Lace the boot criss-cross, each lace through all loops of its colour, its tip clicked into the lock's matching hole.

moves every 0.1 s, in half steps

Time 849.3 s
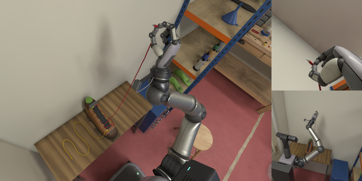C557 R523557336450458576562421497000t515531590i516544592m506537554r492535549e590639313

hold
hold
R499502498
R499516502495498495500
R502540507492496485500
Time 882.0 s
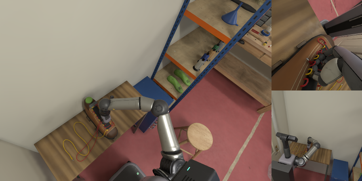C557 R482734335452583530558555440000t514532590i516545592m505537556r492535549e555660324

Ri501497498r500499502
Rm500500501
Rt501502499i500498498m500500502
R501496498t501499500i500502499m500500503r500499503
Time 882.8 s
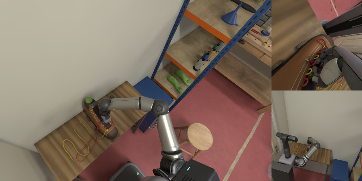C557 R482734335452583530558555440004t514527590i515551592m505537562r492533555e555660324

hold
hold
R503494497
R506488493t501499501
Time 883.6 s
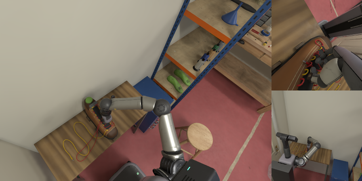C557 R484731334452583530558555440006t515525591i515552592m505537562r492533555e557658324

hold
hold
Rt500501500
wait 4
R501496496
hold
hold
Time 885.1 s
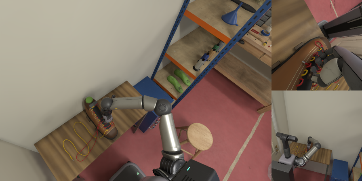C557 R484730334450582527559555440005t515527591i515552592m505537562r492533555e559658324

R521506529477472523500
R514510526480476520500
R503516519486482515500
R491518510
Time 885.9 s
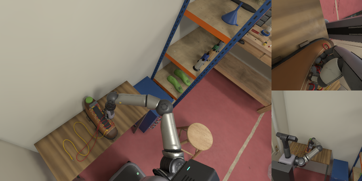C557 R485734339438578509561555443005t515527591i515552592m505537562r492533555e564666327

hold
hold
Rt500503500i501496500
Rt500504500i501495500
hold
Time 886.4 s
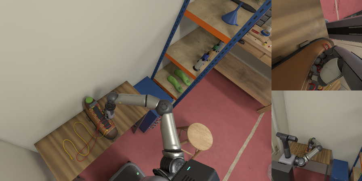C557 R485734339438578509561555443000t515529591i516548592m505537562r492533555e564666327

Rt499504500i500495500
Ri500495500
Rt500504500
Rt500500499i500499499
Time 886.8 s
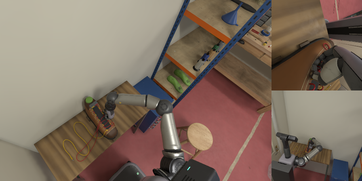C557 R485734339438578509561555443000t514532592i516545593m505537562r492533555e564666327

Rt501502497i501497497m500500499r500501499
Rt501503497i501496497m500500497r500500497
Rt501504498
Rm500500497r500500498
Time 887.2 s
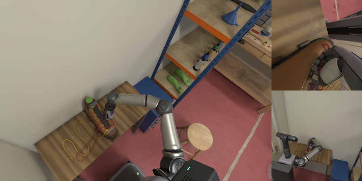C557 R485734339438578509561555443000t514531590i516545592m506537560r492534553e564666327

Rm500500497r500500498
Rr500500498
R501498498
R503500503505504495500m500500497r500501498
R508502510511510490500
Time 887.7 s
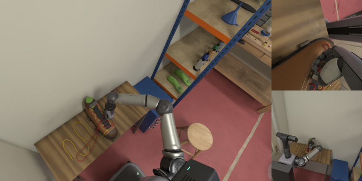C557 R485734339438578510561555443000t514531590i516545592m506537557r492534550e564666327

R512504518516514486500
R515504523517516484500
R518506526514512487500m500501499r500501499
R519506528
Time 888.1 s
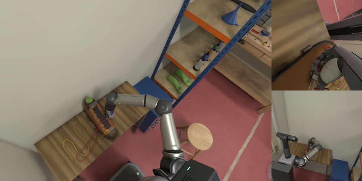C557 R487735343445581520561555443000t515532590i516545592m506537554r492535549e562664327

R520506526
R517504523502502499500
hold
R504500507
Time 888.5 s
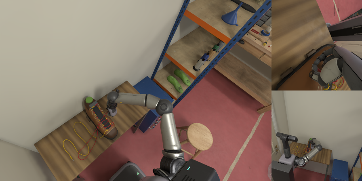C557 R490736347447582522560555443000t515532590i516545592m506538554r492536548e563664327

hold
hold
hold
hold
R515504506495500495500
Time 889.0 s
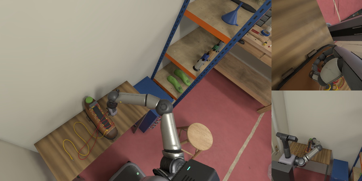C557 R490737347447582523561555443000t515532590i516545592m506538554r492536548e563664327

R533512517489500487500
R565526536478500473500
R590538551468500465500
R611546565460500456500
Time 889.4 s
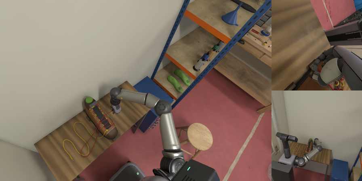C557 R500741353458590513567540437000t515532590i516545592m506538554r492536548e563667328

R618552569457500451500
R608556560460502450500
R590560543468502450500
R547556511483502456500
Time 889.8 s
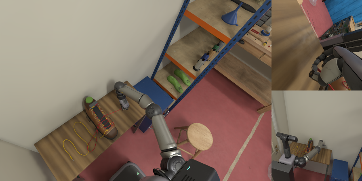C557 R517750362483598493573508432000t515532590i516545592m506538554r492536548e553680327

R504552476499502465500
R473546455511500474500
R458544447516500479500
R464540457514500485500
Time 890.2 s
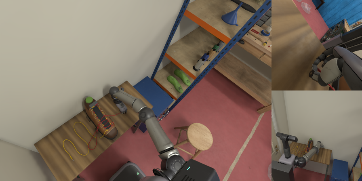C557 R514758356497600497573500432000t515532590i516545592m506538554r492536548e545687324

R477536471
R490526485
hold
hold
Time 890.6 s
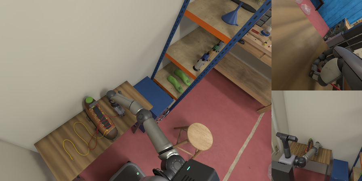C557 R512762354500600500573500431000t515532590i516545592m506538554r492536548e542689322

R499500498
hold
hold
hold
Rt501503499
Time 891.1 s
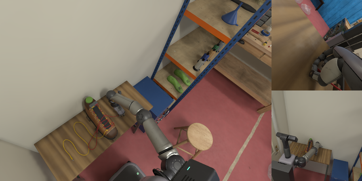C557 R512762354500600500573500431000t515532590i516545592m506538554r492536548e542690322

Rt500501499i500498499
Rt500499500i500501500
Rt500498500i500502500
Rt500497500i500504500
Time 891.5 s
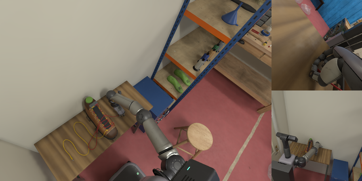C557 R512762354500600500573500431000t515531590i516546592m506538554r492536548e542690322

Rt500496500i499506500m500499502r500499502
Rm500500505r500499504
Rm500499506r500499505
Rm500500505r500499504
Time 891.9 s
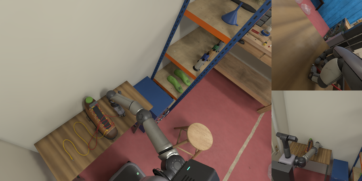C557 R512762354500600500573500431005t515527590i515551592m506537558r492534552e542690322

Rm500500504r500499503
Rm500500502
hold
Rm500500501r500500501
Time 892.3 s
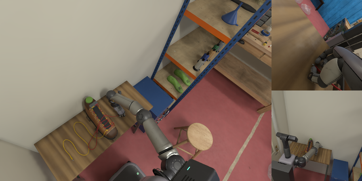C557 R512762354500600500573500431005t515527590i515552592m506537562r492533555e542690322

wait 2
R496490493
R489480487
R481478478
R475480470
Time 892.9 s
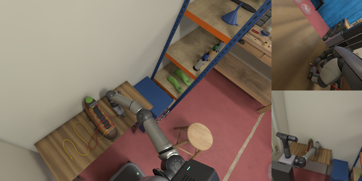C557 R511760353500600500573500431005t515527590i515552592m506537562r492533556e542688322

R478488473
hold
R492496490
hold
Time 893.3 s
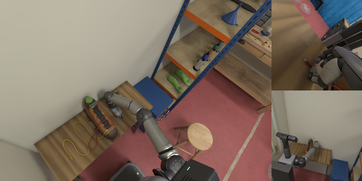C557 R508759350500600500573500431005t515527590i515552592m506537562r492533556e542687322

hold
hold
R503504497500492500500
R507512498500486500500
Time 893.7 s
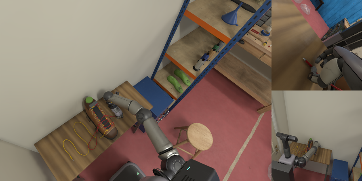C557 R508759350500600500574500433005t515527590i515552592m506537562r492533556e542687322

R507518498500486500500
R506520500
R502514499
hold
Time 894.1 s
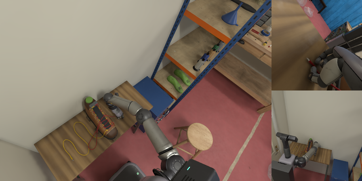C557 R509762350500600500577500436005t515527590i515552592m506537562r492533556e541688322

hold
hold
Rt500504500i501496500
Rt500505500i501495500
hold
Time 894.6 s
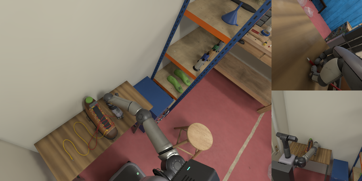C557 R509762350500600500577500436000t515530590i516548592m506537562r492533556e541688322

Rt500503500i500495500
Rt500503500i500495500
Rt500503500
Rt500501499i500498499
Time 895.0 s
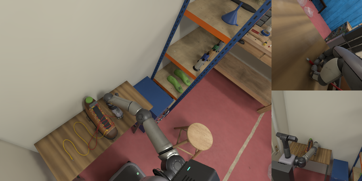C557 R509762350500600500577500436000t514532591i516545592m506537562r492533556e541688322

Rt501504497i501495497m500500497r500500498
Rt501505497
Rr500500497
Rm500500497
Rr500500498
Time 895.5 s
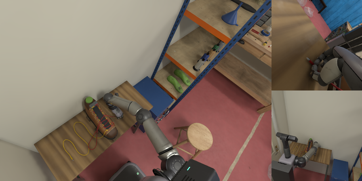C557 R509762350500600500577500436000t515532590i516545592m506537559r492534553e541688322

Rm500500497r500500498
hold
Rm500500497r500500498
R501496498
R501480498
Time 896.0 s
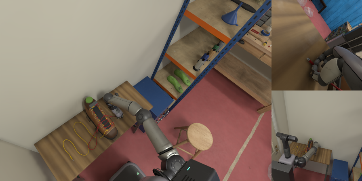C557 R509762350500600500577500436000t515532590i516545592m506537555r492534550e541688322

R501454498500498500500r500501499
R502410501500492500500
R506372502500482500500
R514346510500454500500
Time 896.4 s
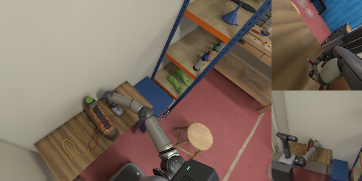C557 R509752350500600500579500439000t515532590i516545592m506537554r492534549e544681323

R524336517502424501500m500501500r500501499
R531336523502396501500e549364488
R536342526502382499500e557364480
R535344524505376495500e561360465
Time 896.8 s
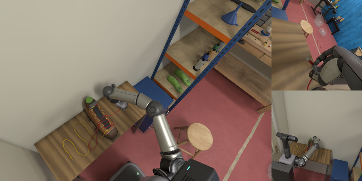C557 R513728354499600500598501480000t515532590i516545592m506538554r492535548e551661323

R534346520508374492500e574368458
R528344512516374488500
R522342504523374485500
R514342495533376484500
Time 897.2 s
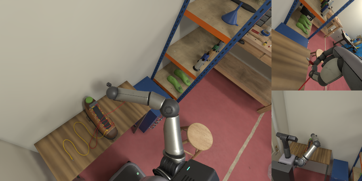C557 R518705357501600507589496545000t515532590i516545592m506538554r492535548e564642316

R507342488540378484500e626434453
R501342480547380486500e636458458
R498340475551382487500e647496477
R497336472557386488500e651540499
